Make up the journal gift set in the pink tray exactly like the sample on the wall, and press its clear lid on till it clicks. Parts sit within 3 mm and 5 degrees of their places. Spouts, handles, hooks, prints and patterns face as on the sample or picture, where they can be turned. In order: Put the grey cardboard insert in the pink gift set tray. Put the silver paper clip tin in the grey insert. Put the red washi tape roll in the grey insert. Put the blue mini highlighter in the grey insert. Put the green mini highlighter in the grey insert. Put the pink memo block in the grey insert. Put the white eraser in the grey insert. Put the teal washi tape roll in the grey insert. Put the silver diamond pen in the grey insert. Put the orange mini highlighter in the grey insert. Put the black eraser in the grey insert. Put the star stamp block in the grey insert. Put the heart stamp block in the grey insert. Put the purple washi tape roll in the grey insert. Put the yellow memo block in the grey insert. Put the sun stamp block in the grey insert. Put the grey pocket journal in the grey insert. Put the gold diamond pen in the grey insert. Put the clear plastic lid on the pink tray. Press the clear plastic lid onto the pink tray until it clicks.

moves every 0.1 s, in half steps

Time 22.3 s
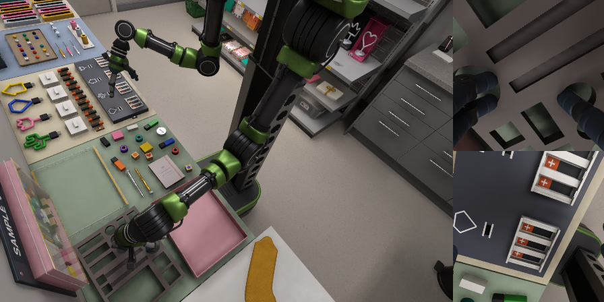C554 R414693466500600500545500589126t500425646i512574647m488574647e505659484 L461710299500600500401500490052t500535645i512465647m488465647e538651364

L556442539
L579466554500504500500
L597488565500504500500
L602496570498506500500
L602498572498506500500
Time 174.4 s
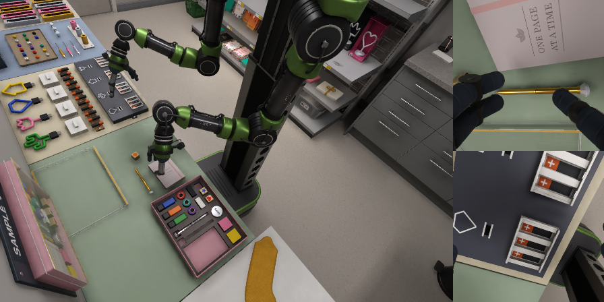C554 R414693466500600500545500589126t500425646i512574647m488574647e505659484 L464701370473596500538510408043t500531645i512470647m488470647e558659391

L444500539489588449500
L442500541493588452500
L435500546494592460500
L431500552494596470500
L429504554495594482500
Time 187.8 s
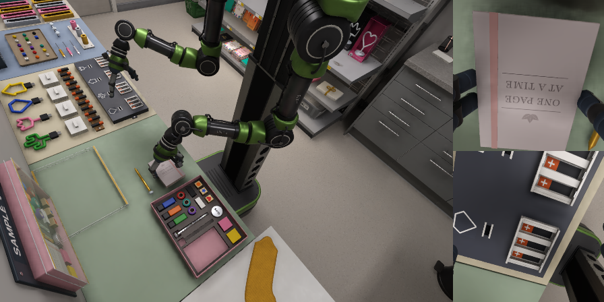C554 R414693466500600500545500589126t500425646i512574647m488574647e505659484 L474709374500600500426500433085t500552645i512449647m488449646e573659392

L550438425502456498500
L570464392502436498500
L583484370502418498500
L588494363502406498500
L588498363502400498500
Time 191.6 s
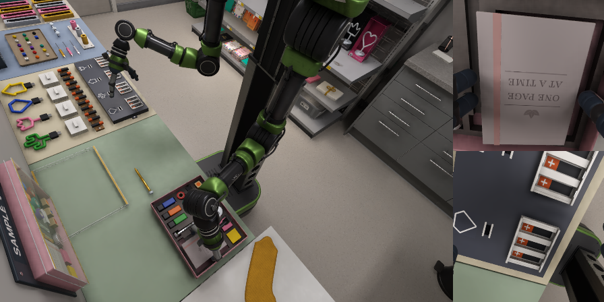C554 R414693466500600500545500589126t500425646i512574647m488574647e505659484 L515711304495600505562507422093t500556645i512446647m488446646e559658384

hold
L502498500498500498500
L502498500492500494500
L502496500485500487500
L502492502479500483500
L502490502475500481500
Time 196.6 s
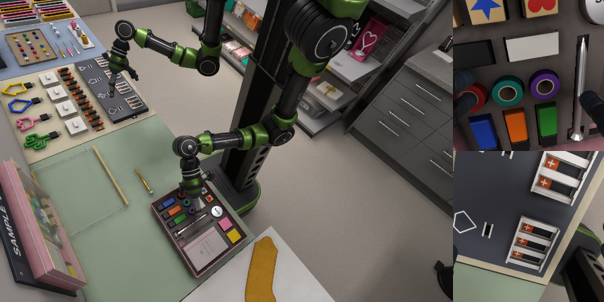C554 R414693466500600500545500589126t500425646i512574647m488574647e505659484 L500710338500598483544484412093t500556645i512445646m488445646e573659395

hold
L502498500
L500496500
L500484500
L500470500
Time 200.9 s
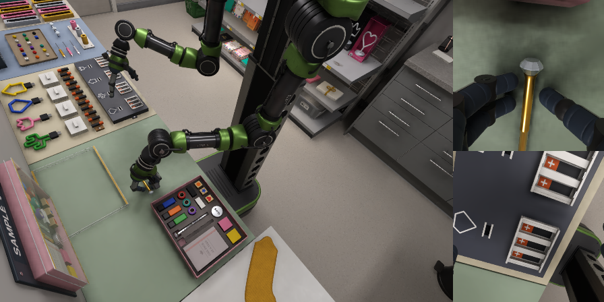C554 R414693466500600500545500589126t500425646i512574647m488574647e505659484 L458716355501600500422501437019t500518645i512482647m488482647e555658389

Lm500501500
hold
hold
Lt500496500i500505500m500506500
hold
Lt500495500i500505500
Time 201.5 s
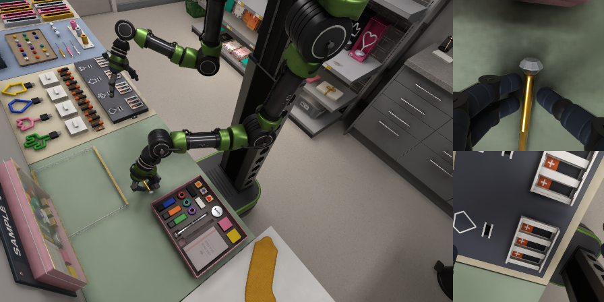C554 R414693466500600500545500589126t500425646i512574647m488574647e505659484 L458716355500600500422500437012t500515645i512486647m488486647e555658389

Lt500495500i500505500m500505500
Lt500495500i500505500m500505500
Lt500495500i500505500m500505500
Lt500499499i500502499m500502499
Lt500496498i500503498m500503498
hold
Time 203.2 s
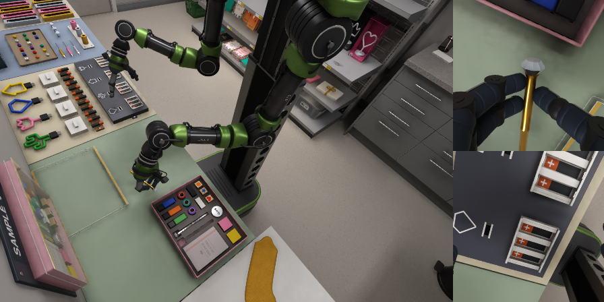C554 R414693466500600500545500589126t500425646i512574647m488574647e505659484 L462705352500600501444501417006t500512645i512490647m488489647e554658389

L536498464500400500500
L534498466500400502500
L534498468498400508500
L532494470495400518500
L532492474494404528500
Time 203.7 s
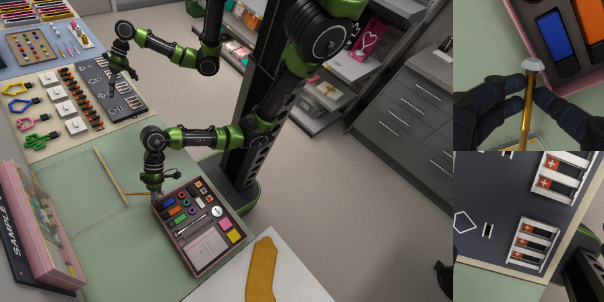C554 R413693466500600500545500589126t500425646i512574647m488574647e505659484 L469705344495600500518501402006t500512645i512490647m488489647e551658387

L531490476492408538500
L531490478494410544500
L531490478495412548500
L529492478499412548500
L529494478503412546500
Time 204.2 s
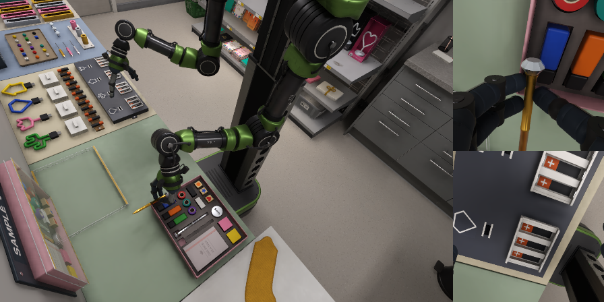C554 R414693466500600500545500589126t500425646i512574647m488574647e505659484 L474703339470594486571513431006t500512645i512490647m488489647e559659389

L527496477512412545500
L527498477518412543500
L527502475524412539500
L529504476528410536500
L528504473530410534500
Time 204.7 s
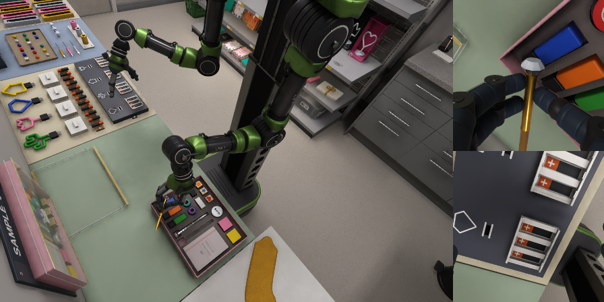C554 R414693466500600500545500589126t500425646i512574647m488574647e505659484 L479703334456586474590542487006t500512645i512490647m488490647e563659391

L527504475532410532500
L527502475534412532500
L529500476534412530500
L530496474534412530500
L530492474534412530500
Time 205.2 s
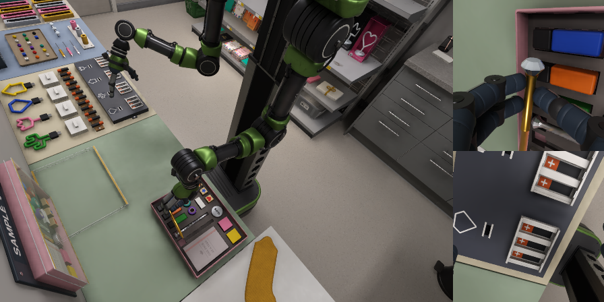C554 R414693466500600500545500589126t500425646i512574647m488574647e505659484 L484703328457583466566555551006t500513645i512490647m488490647e564659391

L530486474534412530500
L530478474534412530500
L530474472536412528500
L530474470537410524500
L530480468539410520500
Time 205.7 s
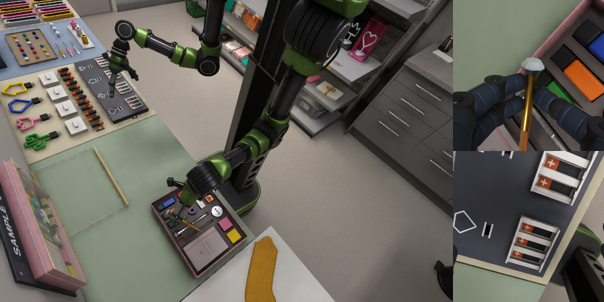C554 R414693466500600500545500589126t500425646i512574647m488574647e505659484 L490699322463585462510545589006t500512645i512490647m488490647e565659392

L532486466539410514500
L532500466542414504500
L532516466549418491500
L530530466553426477500
L528540464556434469500
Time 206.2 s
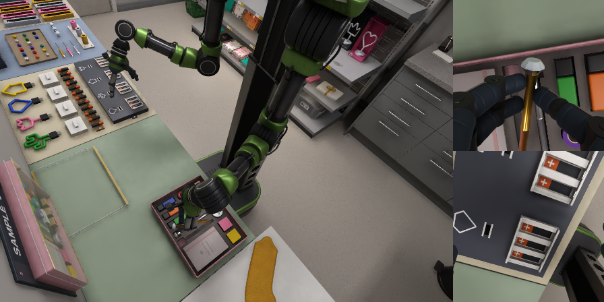C554 R414693466500600500545500589126t500425646i512574647m488574647e505659484 L496701315484595473455517588006t500512645i512490647m488490647e561659385

L526540467548450469500
L526530471533470476500
L521518479519486485500
hold
hold
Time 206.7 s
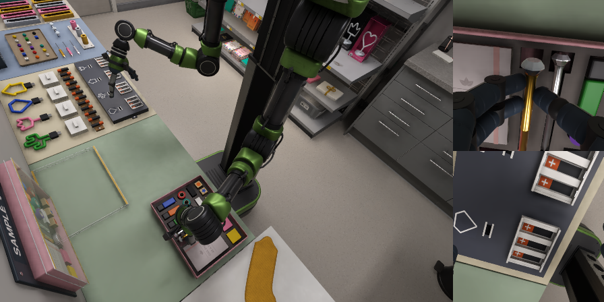C554 R414693466500600500545500589126t500425646i512574647m488574647e505659484 L501707310504600494438507578006t500512645i512490647m488490647e554656373

hold
hold
hold
L502512500500498500500
L502526500
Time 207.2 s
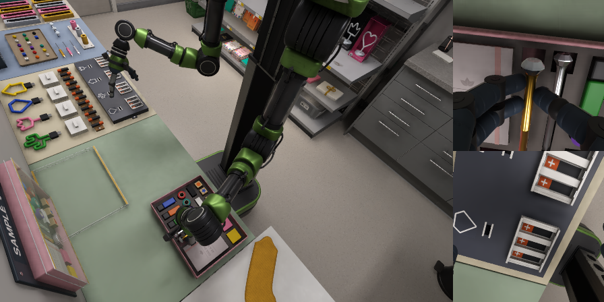C554 R414693466500600500545500589126t500425646i512574647m488574647e505659484 L501707310504600495438507578006t500512645i512490647m488490647e554656373

L504532500
L502530500498498500500
L502520502
hold
hold
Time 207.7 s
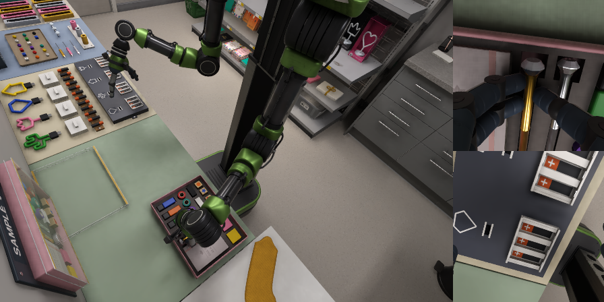C554 R414693466500600500545500589126t500425646i512574647m488574647e505659484 L501712310504600494437507577005t500512645i512490647m488489647e554657373

hold
Lt500497500i500503499m500503499
Lt500499500i500501500m500501500
Lt500501500i500499500m500499500
Lt500503500i500498500m500498500
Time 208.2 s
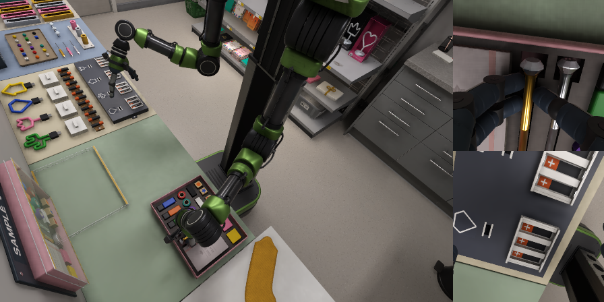C554 R414693466500600500545500589126t500425646i512574647m488574647e505659484 L501712310504600494437507577007t500512645i512488647m488488647e554657374

Lt500504500i500497500m500497500
Lt500504500i500497500m500497500
hold
L502500500t500504501i500498500m500498500
L502498500i500498500m500498500
L502486500m500498500
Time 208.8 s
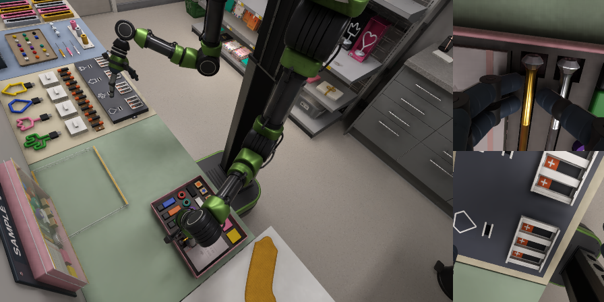C554 R414693466500600500545500589126t500425646i512574647m488574647e505659484 L501712310505600494437507577012t500515645i512486647m488486647e554657374

L502472500t500503501m500498500
L502456500t500501500i500498500m500498500
L502448500t500498500i500499500m500500499
L502454502500500502500t500498500m500501500
L500466502498500502500i500501500
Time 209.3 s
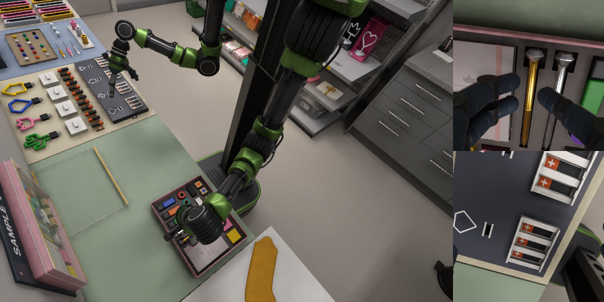C554 R414693466500600500545500589126t500425646i512574647m488574647e505659484 L501705309504600494437507577015t500516646i512484647m488484647e554656373

L502480502498500502500
hold
hold
hold
hold
R502476502t500508500i500492500m500492500 L502478502492500506500t500508500i500492500m500492500
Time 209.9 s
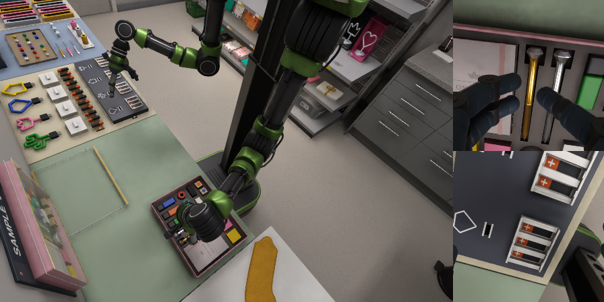C554 R414693466500600500545500589126t500425646i512574647m488574647e505659484 L501703310503600493437508577014t500516646i512485647m488485647e554657374

R500450498500498500500t500512500i500488500m500488500 L502458504481502513500t500516500i500484500m500484500
R495420484500492502500t500511500i500489500m500489500 L502438506462510528500t500523500i500477500m500477500
R488406459498482504500t500504500i500501500m500501500 L502428508444520539500t500526500i500474500m500474500
R476420421498470506500t500508501i500494501m500494501 L499416510432536538500t500527499i500473499m500473499
R466446384496458506500t500502500i500497500m500497500 L491408512426548532500t500520499i500479499m500479499
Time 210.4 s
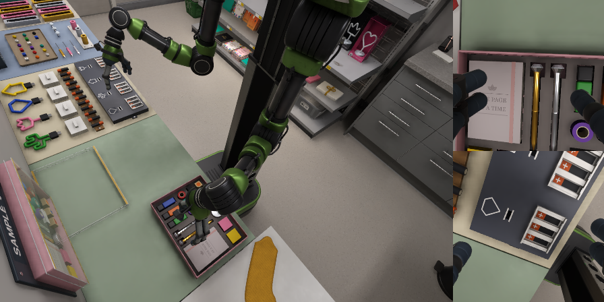C554 R411678458497600500535501594104t500440646i512561648m488561648e498659484 L501689310480591464444520580083t500551646i512451647m488451647e562659386

R458472357496448508500t500503499i500497499m500497499 L477404513427560518500
R453488343494442508500t500500499i500498499m500498499 L463406514432568506500t500505500
R451496337491438510500t500511501i500493501m500493501 L451414515436572494500
R451498335489434509500t500500499i500499500m500499500 L443426519439574487500
R451498335487432509500t500498500 L437440519443576479500
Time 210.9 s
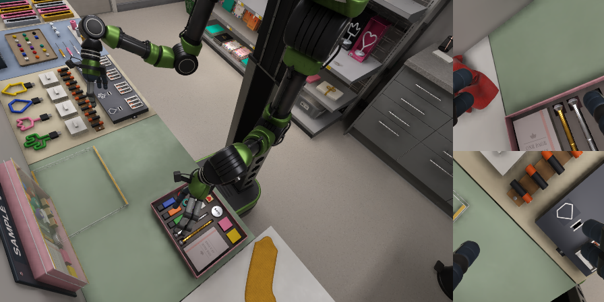C554 R400676426493600494494506600094t500445646i512556647m488556647e480655476 L491671312454568442484558580100t500559645i512442647m488442646e567659394

R451498337488432507500t500495499 L433454520445576473500
R451498337488434507500 L431468518448574467500
R451500337488436505500 L431480518450574463500
R451500339488442503500 L431488518450574461500
R453498345488450503500 L431492518450574461500
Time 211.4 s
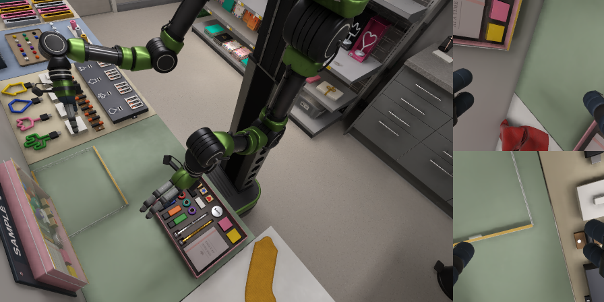C554 R389676393495599484451512586099t500441645i512558647m488558647e460644460 L477666316439559447536580548100t500559645i512442647m488442646e562659389

R460498364490460503500 L433498518450572461500
R466498384492470502500 L435502518452572459500
R475498414494482502500 L435508518454574457500
R483498441 L433512516456574456500
R490498467 L433518516459576454500
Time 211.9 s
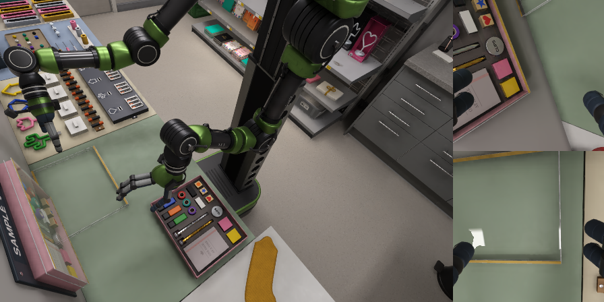C554 R383676372497598479437515576100t500441645i512558647m488558647e446628446 L462667320433563461570571494100t500559645i512442647m488442646e554658385

L431520516463576452500
L431522516469578448500
L431522516477578447500
L431522516485578443500
L429520516491578441500
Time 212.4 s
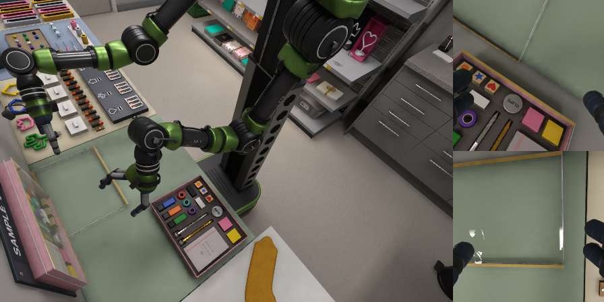C554 R382676371497598479437515576100t500441645i512558647m488558647e445627445 L450672323441578480573542446100t500559645i512442647m488442646e541655380

L427518514499576438500
L427514514508576436500
L425508514516574435500
L421502516519574439500
L419498518517568451500
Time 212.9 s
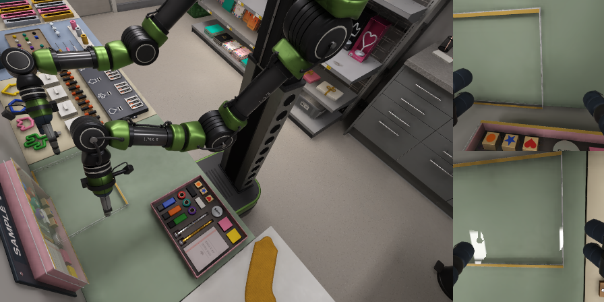C554 R382676371497598479437515576100t500441645i512558647m488558647e445627445 L433676327482598510543517412100t500559645i512442647m488442646e516642371

L421496520512562467500
L435496518507544482500
L453496515
L473498511
hold
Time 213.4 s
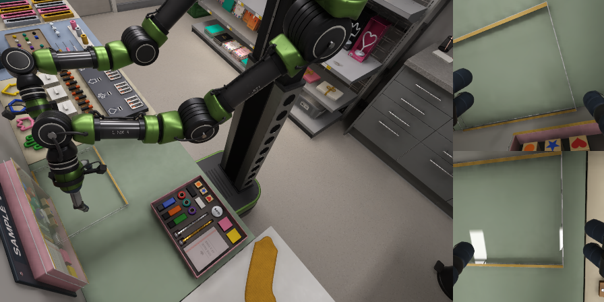C554 R382676371497598479437515576100t500441645i512558647m488558647e445627445 L422676330497599516523517404100t500559645i512442647m488442646e501630368

hold
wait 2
R502502502 L502502500
R504512502e494508496 L502512500e498512498
R504530502e494524496 L504530500e496528498
R504548502e494540496 L504548500e498544498
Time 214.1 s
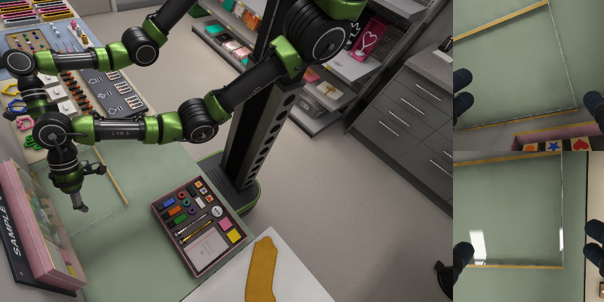C554 R382677371497598479437515576100t500441645i512558647m488558647e445629445 L422677330496599516523517404100t500559645i512442647m488442646e501631368

R502562500e494546496 L502562500e498550498
R502564500e494548496 L502564500e498552498
R502560500e494548496 L502560502e498552498
R504554502e496548496 L504554502e498552498
R504550502e496548496 L504550502e496550498
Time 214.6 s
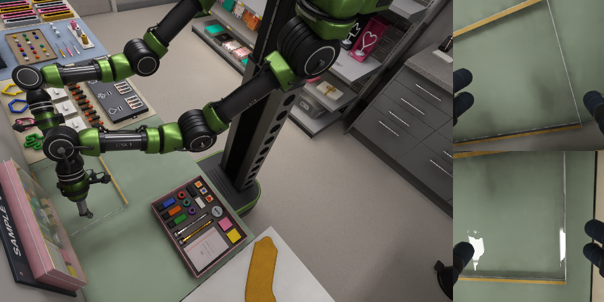C554 R382691371497598479437515576100t500441645i512558647m488558647e445640445 L422690330496599516523517404100t500559645i512442647m488442646e501642368

R504550502e494546496 L502550502e496550498
R502550500e494546496 L502550500e496550498
R502546500e494546496 L502546500e496550498
R502534500e494544496 L502536500e494546498
hold
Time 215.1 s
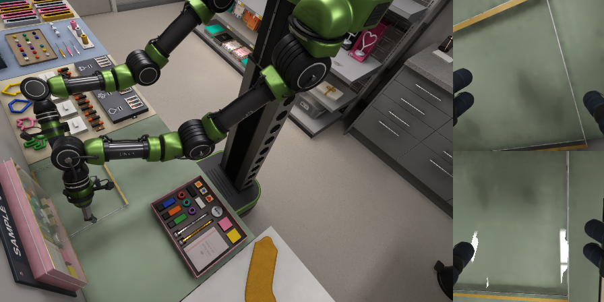C554 R382701371497598479437515576100t500441645i512558647m488558647e445651445 L422700330496599516523517404100t500559645i512442647m488442646e501653368

hold
hold
hold
hold
hold
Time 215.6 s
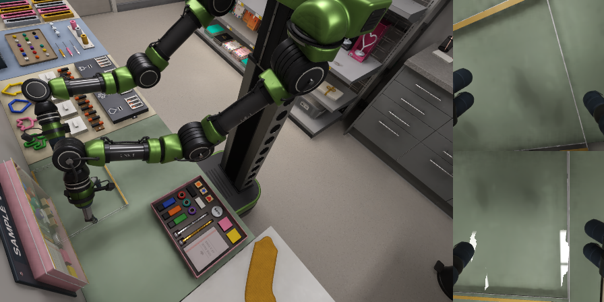C554 R382701371497598479437515576100t500441645i512558647m488558647e445653445 L422701330496599516523517404100t500559645i512442647m488442646e501655368

R502512502 L502510500
R504522502 L502522502
R504536502 L502536502
R506542500 L504544504
R504544500 L504546502
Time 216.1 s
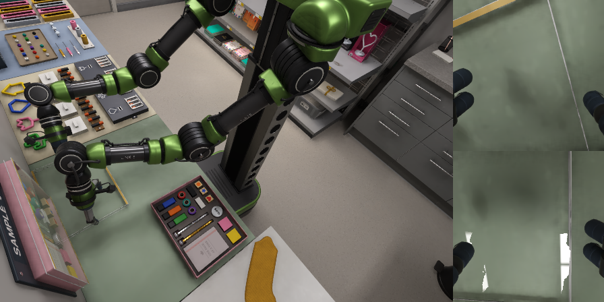C554 R382706371497598479437515576100t500441645i512558647m488558647e445653445 L422706330496599516523517404100t500559645i512442647m488442646e501656368

R504542500 L502542502
R504534500 L502536502
R504524500 L502526502
R504514500 L502516502
R502506502
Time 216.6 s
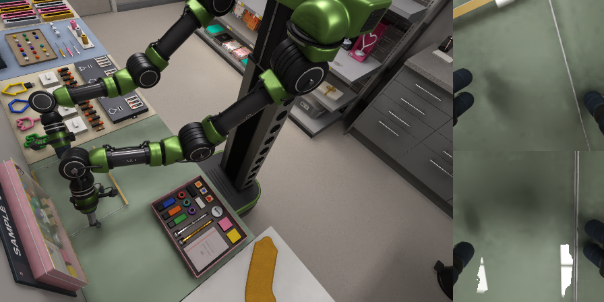C554 R383713371497598479437515576100t500441645i512558647m488558647e445653445 L421713331496599516523517404100t500559645i512442647m488442646e501656368

hold
hold
L502498500
hold
R506504500500498498500m500501500 L502498502
R508506496 L498498506498502500500
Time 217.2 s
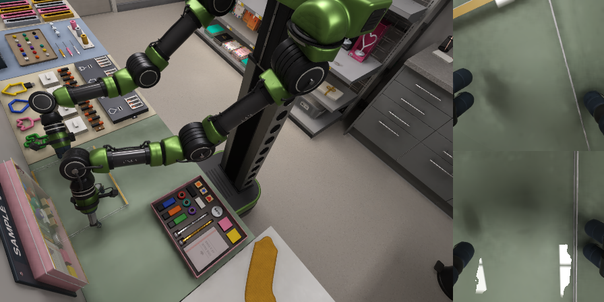C554 R383713371497598480437514576100t500441645i512558647m488558646e445652444 L422714331496599516523517404100t500559645i512442647m488442646e501656368

R510506495 L496498508
R510506493498500498500 L493498510
R510504495 L496498508
R508504496
R508496498m500495501 L500490502
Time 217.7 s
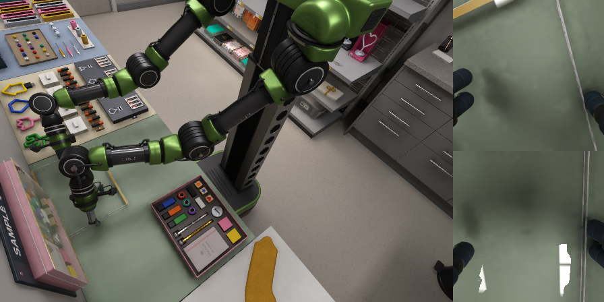C554 R383714370497598480437514576102t500441645i512558647m488563645e445652444 L420714332496599515522516404100t500560645i512442647m488442646e501656369

R508482498 L504476500
R522466497m500493502 L518462497
R542452492m500497501 L542452494
R569448488 L569450488t500499500
R591450481m500499500 L591452483
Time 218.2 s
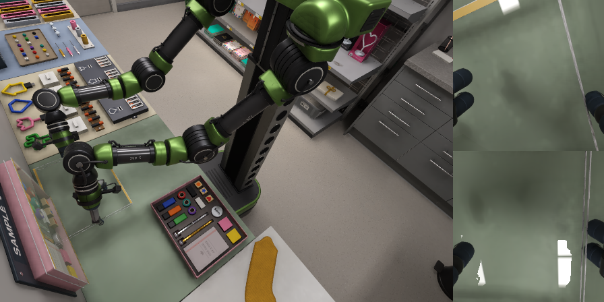C554 R390707368497598479437515576100t500441645i512559647m488558647e450657445 L427706331496599515522516404101t500560645i512442647m488442646e505659369

R607458478 L607460478t500498500
R615468476 L615468476
R619476477 L619478477
R623486477i500499500 L622488475
R626492475m500498500 L626494475
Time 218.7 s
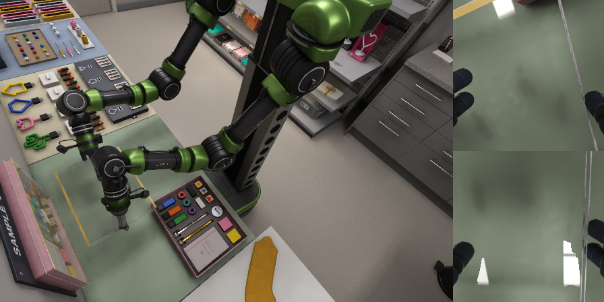C554 R414701363497598479437515576101t500441645i512559647m488559647e464667447 L450701325496599515522516404100t500560645i512442647m488442646e520670370

R628498475 L628500475t500498501
R628498475 L628500475
R628500475i500498500 L628502475
R628500475 L628502475
R628500475 L628504475
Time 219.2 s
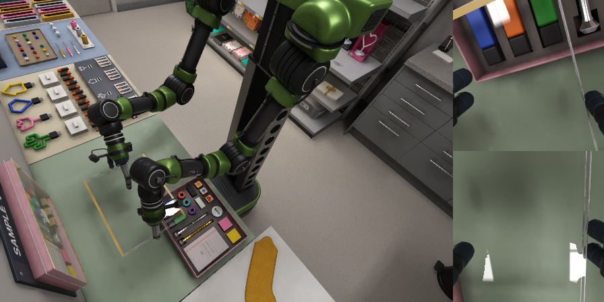C554 R439701357497598479437515576100t500441645i512558647m488558646e478674449 L476701319496599516522516404100t500560646i512442647m488442646e537678373

R628500475 L628504473
R628500475 L628502473t500497500
R628500475 L628502475
R627500477 L628502475
R625500477i500498500 L626502475
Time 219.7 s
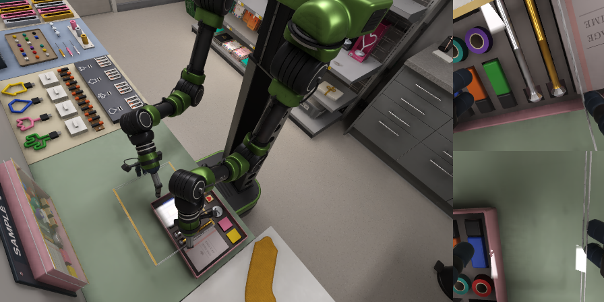C554 R465702351497598479437515576100t500441645i512558646m488558646e488677451 L501701313496599516522516404099t500559645i512442647m488442646e551683377

R623500477 L624502475500502500500
R617500478 L617502476
R607500480 L605502480
R591500483 L591502483
R575498486 L575502486
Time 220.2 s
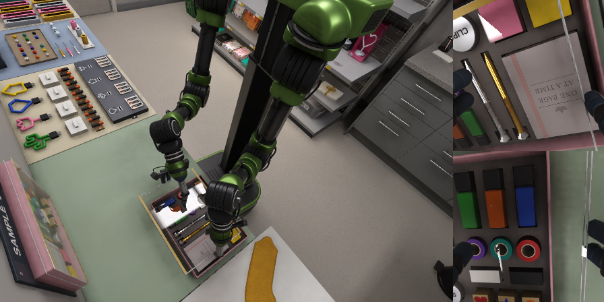C554 R487702346498598479437515576100t500441645i512558646m488558646e496678451 L523702308496599516522516404099t500559645i512442647m488442646e559684382

R559498491 L559502489
R544498494m500498501 L542502492t500499500
R528498498 L528500496
R514500499
Ri500498501m500498500
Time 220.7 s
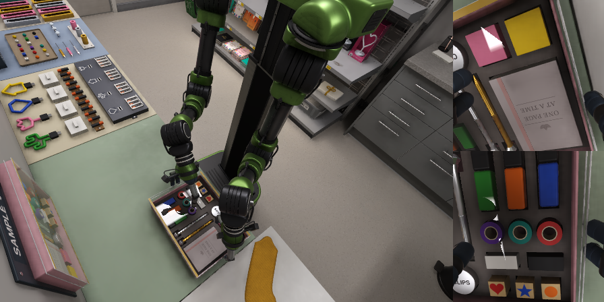C554 R494702345498598479437515576100t500441645i512558646m488558647e498678451 L530702306496599516522516404099t500559645i512442647m488442646e561684384

Ri500498501m500498500 Lt500499501
R502498502
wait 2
Rm500499500 Lt500498500
L500498504
R500498504 L500498506
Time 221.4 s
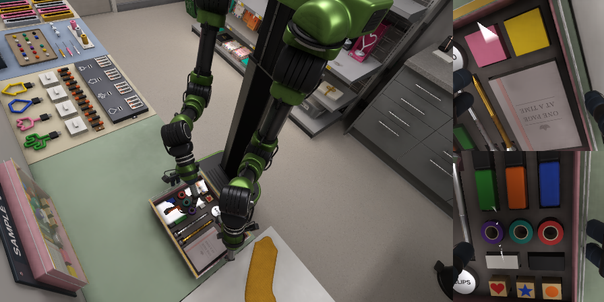C554 R494702345498598479437515576099t500441645i512558647m488557647e498678451 L530702306496599516522516404100t500559646i512442647m488442646e561684384

Lt500498500
Rm500499500
hold
hold
R500502502502500498500i500499500 L500502502502498500500t500498500
R500506502 L500506502502498498500
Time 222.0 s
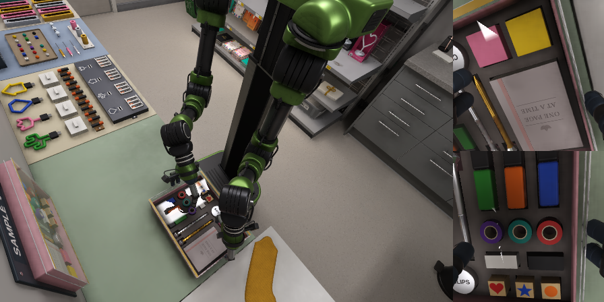C554 R494702345498598479437515576100t500441645i512558647m488558647e498678451 L530702307496599516522517404099t500559645i512442647m488442646e561684384

R500508500 L500508502
R500508502m500499500 L500508502
R500510502 L502510504
R500512502500500500500 L502514504
R500516502 L502516504
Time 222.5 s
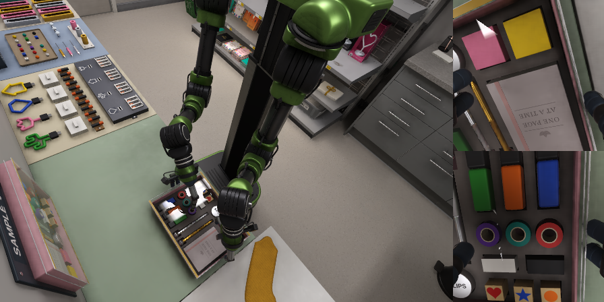C554 R494704345499598480437515576100t500441645i512558647m488558647e498678451 L530704307497599517523517404099t500559645i512442647m488442646e561684384

R502518502i500498499 L500518502
R502518502 L500516502
R502516502 L500514502t500499501
Ri500499500 L500510504
R500506504i500499501
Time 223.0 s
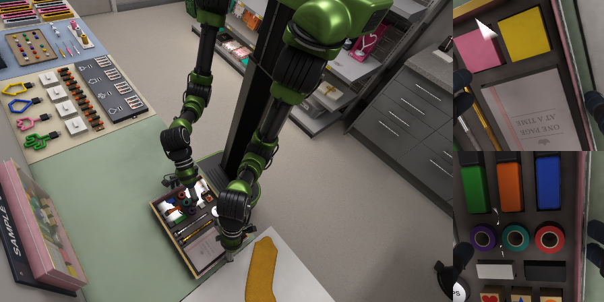C554 R494708345499598480437515576100t500441645i512558646m488558647e498679451 L530708306497599517523517404099t500559646i512442647m488442646e562684386

R498502506 L504502500
R493500510 L506500496
R493498512 L508498492
R493498514i500501500m500501500 L508498492t500500499
R495498510i500501500 Lt500501499
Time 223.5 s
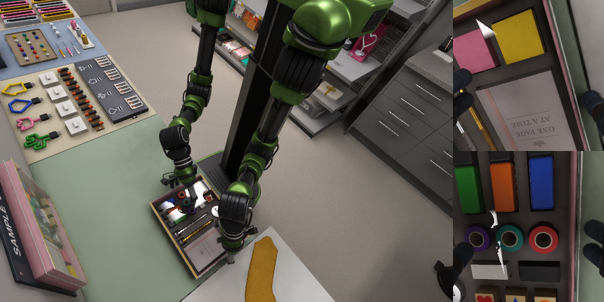C554 R493708346499598480437515576099t500441645i512557647m488558647e498679453 L531708305497599517523517404098t500558646i512442647m488442646e562684385

L504498498
hold
hold
hold
R500504502 L500502504
R500508504 L500508504
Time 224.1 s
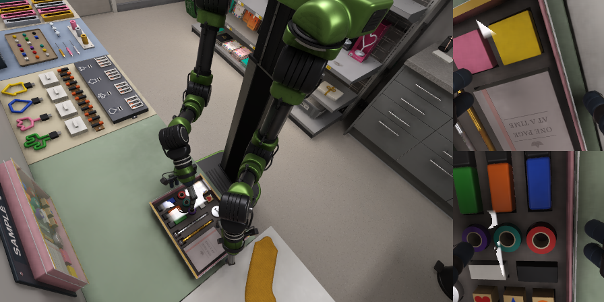C554 R493708346499598480437515576100t500441645i512558647m488558647e498679453 L532708305497599517523517404099t500559645i512442647m488442646e562684385

R500512504 L500512504
R500514504 L500514502
R500514502 L500514502
R500516502 L500514502
R500518502 L500516502
